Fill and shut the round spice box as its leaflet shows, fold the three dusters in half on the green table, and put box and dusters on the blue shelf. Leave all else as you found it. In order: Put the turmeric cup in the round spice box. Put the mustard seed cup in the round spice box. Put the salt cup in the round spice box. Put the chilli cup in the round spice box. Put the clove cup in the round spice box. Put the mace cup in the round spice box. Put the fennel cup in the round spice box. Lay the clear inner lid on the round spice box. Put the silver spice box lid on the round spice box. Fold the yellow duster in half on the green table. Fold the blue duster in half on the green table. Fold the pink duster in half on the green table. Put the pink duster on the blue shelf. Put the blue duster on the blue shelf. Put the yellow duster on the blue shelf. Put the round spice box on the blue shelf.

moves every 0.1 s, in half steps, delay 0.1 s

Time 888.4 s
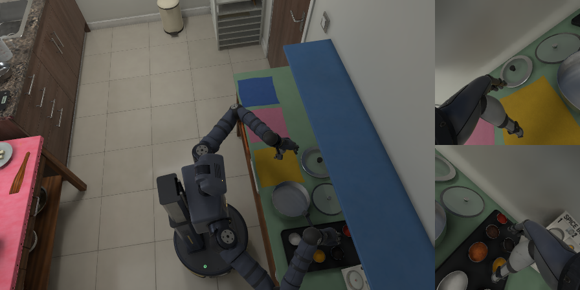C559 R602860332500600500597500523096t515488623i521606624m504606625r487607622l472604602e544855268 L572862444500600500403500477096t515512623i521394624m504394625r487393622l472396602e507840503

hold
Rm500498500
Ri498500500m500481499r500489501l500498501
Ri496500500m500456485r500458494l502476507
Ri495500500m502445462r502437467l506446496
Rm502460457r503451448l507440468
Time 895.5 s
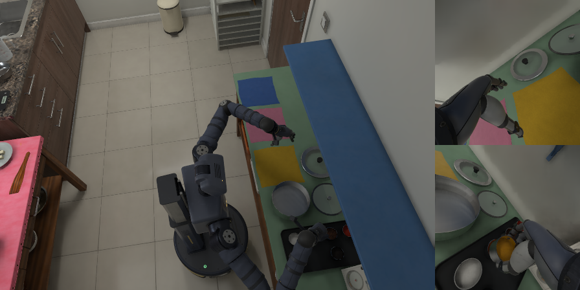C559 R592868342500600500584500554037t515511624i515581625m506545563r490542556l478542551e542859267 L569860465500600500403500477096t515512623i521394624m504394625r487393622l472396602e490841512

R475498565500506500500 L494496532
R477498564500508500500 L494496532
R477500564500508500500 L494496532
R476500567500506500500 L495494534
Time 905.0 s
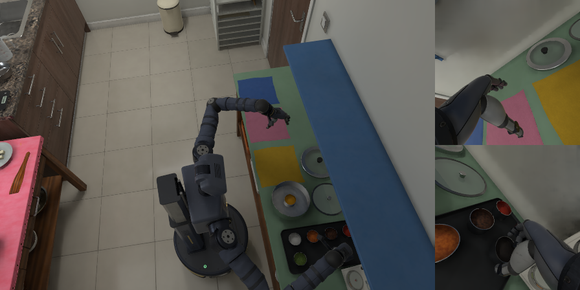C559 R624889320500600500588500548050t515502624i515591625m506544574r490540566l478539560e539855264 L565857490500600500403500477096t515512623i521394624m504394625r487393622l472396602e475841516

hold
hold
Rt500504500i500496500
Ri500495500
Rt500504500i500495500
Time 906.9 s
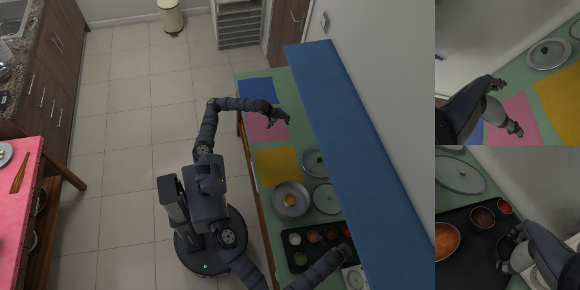C559 R624889320500600500588500548037t515510624i515581625m506544566r490541559l479540554e539855264 L565857490500600500403500477096t515512623i521394624m504394625r487393622l472396602e475841516

R500476500m500500497r500501498l500501498
R500462500
R500450500500502500500m500501498r500501498l500501498
R499438501
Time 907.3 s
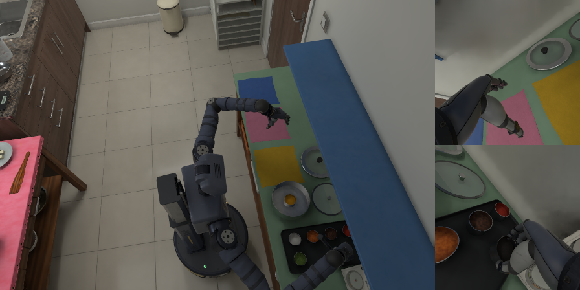C559 R624882320500600500588500547038t515510624i515581625m506544563r490542557l478541552e540854264 L565857490500600500403500477096t515512623i521394624m504394625r487393622l472396602e475841516

R496432504500504500500
R489436518500508500500
R481446536500512500500
R473468551500512500500
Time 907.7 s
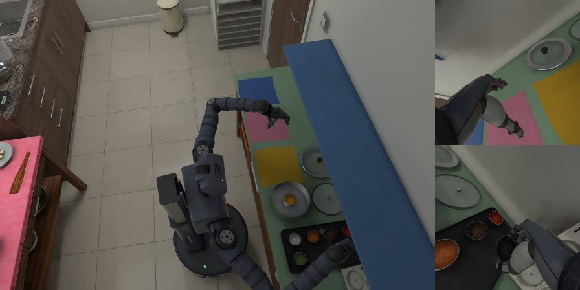C559 R622869324500600500591500542038t515510624i515581625m506545563r490542556l478542551e543850266 L565857490500600500403500477096t515512623i521394624m504394625r487393622l472396602e475841516

R467486559500514500500e515492514
R465498563500514500500e516492515
R465498566500514500500e520498520
R464500565500514503500e525504528
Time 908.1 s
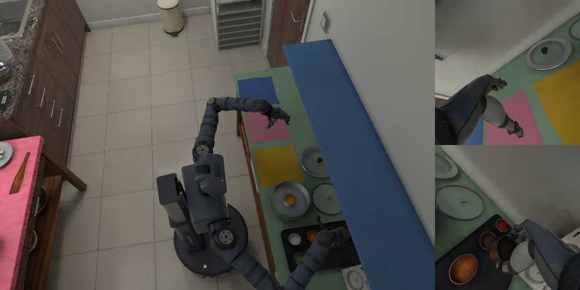C559 R615867337501600500595499533038t515510624i515581625m506545563r490542556l478542551e546849270 L565857490500600500403500477096t515512623i521394624m504394625r487393622l472396602e475841516

R465498566500512503500
R465500563500512500500
R465500563500514500500
R465500563500514500500
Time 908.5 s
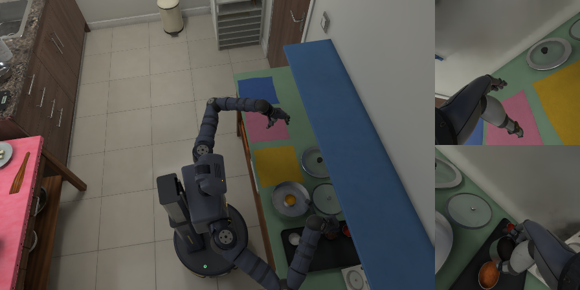C559 R607867351500600500597500523038t515510624i515581625m506545563r490542556l478542551e553850277 L565857490500600500403500477096t515512623i521394624m504394625r487393622l472396602e475841516

R465500566500514500500
R464498565500514500500
R464498565500512500500
R465500563499512501500e531492561
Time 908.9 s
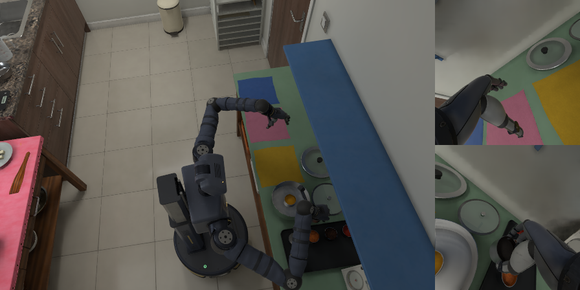C559 R600867365500600501599500513038t515510624i515581625m506545563r490542556l478542551e560851289 L565857490500600500403500477096t515512623i521394624m504394625r487393622l472396602e475841516

R465500563499514501500e528478555
R465498566500514500500e525462552
R464498565500514500500t502514499r499501500e524454559
R465498563500514500500e521450559
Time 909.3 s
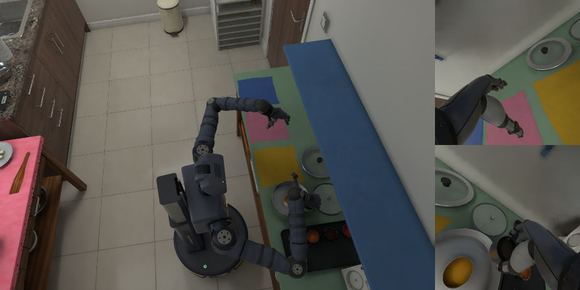C559 R592867379500600500600500502038t515510624i515580625m506545563r490542556l478542551e565843301 L565857490500600500403500477096t515512623i521394624m504394625r487393622l472396602e475841516

R465500563500514500500e515444562
R467498565500512500500e512444564
R464500565501512501500e506444570
R464498565501510501500e500438569
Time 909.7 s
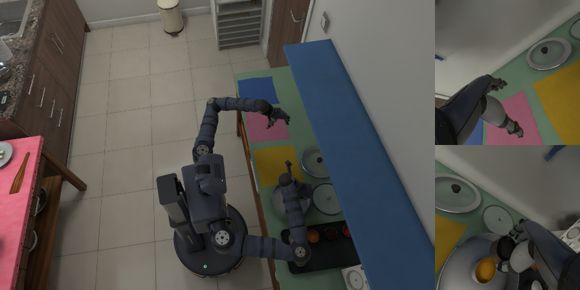C559 R585867393500600500600500492038t516510625i515580625m506545563r489543556l478542551e568831316 L565857490500600500403500477096t515512623i521394624m504394625r487393622l472396602e475840516

R466500560500508500500e496446568
R472504552e494456556
R478512541500502500500e493468544
R486518523e494478524
